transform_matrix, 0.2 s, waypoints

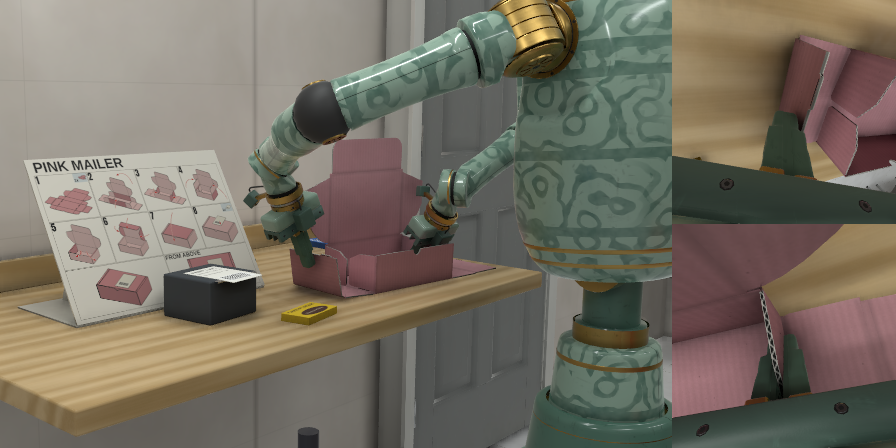R 511 -88 20, 57 -4 -82, -8 -100 0, 2. L 496 246 69, -2 -40 -92, -7 -91 40, 0. Base. Camera -669 1373 386, 69 -71 -15, -72 -70 1
right matrix: 0.821 -0.079 0.566 0.511 -0.065 -0.997 -0.045 -0.088 0.568 0.000 -0.823 0.020; gripper: 0.002
left matrix: 0.998 -0.068 -0.019 0.496 -0.070 -0.914 -0.400 0.246 0.010 0.400 -0.916 0.069; gripper: 0.000
base: 0.000 0.000 0.000

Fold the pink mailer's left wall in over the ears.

right matrix: 0.816 -0.072 0.573 0.510 -0.059 -0.997 -0.042 -0.087 0.575 0.000 -0.818 0.017; gripper: 0.000
left matrix: 0.997 -0.076 -0.011 0.496 -0.076 -0.955 -0.285 0.241 0.011 0.285 -0.958 0.041
